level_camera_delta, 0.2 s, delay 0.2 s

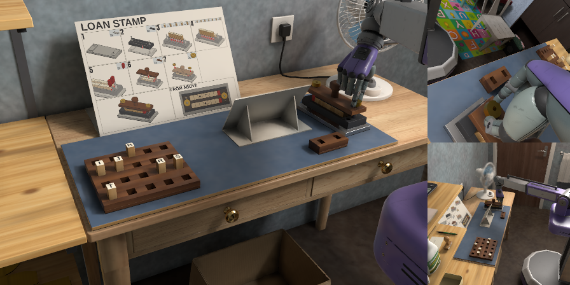R 370 468 1037, 0 100 0, -63 0 -78, 7, tips 15 27 122, 16 64 122, 7 34 82, -9 30 74, -17 31 65. Base. Camera 566, 1 50 87, 100 -1 0

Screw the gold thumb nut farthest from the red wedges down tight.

R501501500500544500493t501507498i501493499m500498493r500498494l501500496
